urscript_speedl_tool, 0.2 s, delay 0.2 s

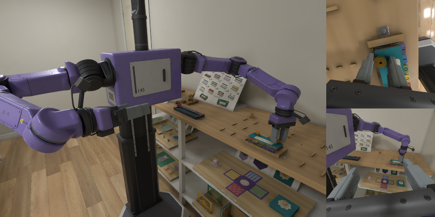R -90 178 479, 72 7 69, 68 -23 -69, 94. L 506 446 722, 0 100 0, -98 0 -18, 31. Base. Camera 505, -2 35 94, 100 5 0

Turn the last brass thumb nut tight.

speedl(in_tool([0.000, 0.000, 0.000, 0.00, 0.00, 0.00]), a=5) # right
rq_move(0) # right
speedl(in_tool([0.000, -0.002, 0.000, 0.00, 0.00, -2.08]), a=5) # left
rq_move(170) # left
set_base([0.000, 0.000, 0.00])
